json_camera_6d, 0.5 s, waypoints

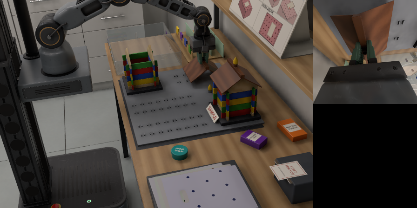R 195 -187 1761, 8 84 54, -98 17 -13, 14. Base. Camera 890, -7 -84 -53
{"arm": {"position": [0.195, -0.187, 1.761], "rotation": [0.198, 0.516, -0.834, -0.977, 0.171, -0.126], "gripper": 0.014}, "base": [0.000, 0.000, 0.000]}

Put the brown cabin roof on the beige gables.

{"arm": {"position": [0.147, -0.267, 1.704], "rotation": [-0.027, 0.539, -0.842, -0.996, 0.053, 0.066], "gripper": 0.000}, "base": [0.000, 0.000, 0.000]}
